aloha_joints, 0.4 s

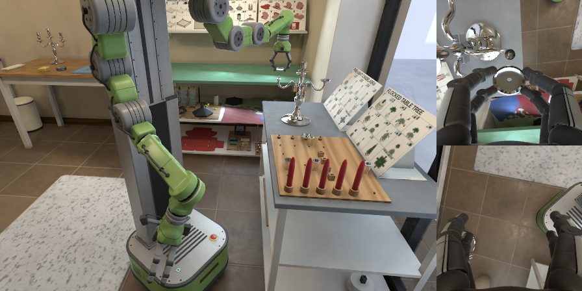R joints 9 -24 46 53 127 102 6, 341 -328 712, -20 -34 -92, -75 66 -8, 126, tips 18 -74 147, 18 74 147, -18 74 147, -18 -74 147. L joints 90 45 34 26 48 -131 -16, 83 795 1022, 1 0 -100, -90 -45 -1, 39, tips 18 28 147, 18 -27 146, -18 -27 146, -18 27 146. Torso joints 766. Base. Camera 810 -601 1379, -57 66 -49, 76 65 -1
[1.570, 0.780, 0.591, 0.448, 0.840, -2.289, -0.273, 0.31, 0.018, 0.028, 0.147, 0.018, -0.027, 0.146, -0.018, -0.027, 0.146, -0.018, 0.027, 0.146, 0.149, -0.412, 0.801, 0.919, 2.211, 1.780, 0.100, 1.00, 0.018, -0.074, 0.147, 0.018, 0.074, 0.147, -0.018, 0.074, 0.147, -0.018, -0.074, 0.147, 0.766, 0.000, 0.000, 0.000]

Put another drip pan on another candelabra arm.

[1.552, 0.562, 0.765, 0.558, 0.915, -2.382, -0.189, 0.19, 0.018, 0.021, 0.145, 0.018, -0.019, 0.144, -0.018, -0.019, 0.144, -0.018, 0.019, 0.144, 0.149, -0.415, 0.804, 0.922, 2.210, 1.783, 0.098, 1.00, 0.018, -0.074, 0.147, 0.018, 0.074, 0.147, -0.018, 0.074, 0.147, -0.018, -0.074, 0.147, 0.765, 0.000, 0.000, 0.000]
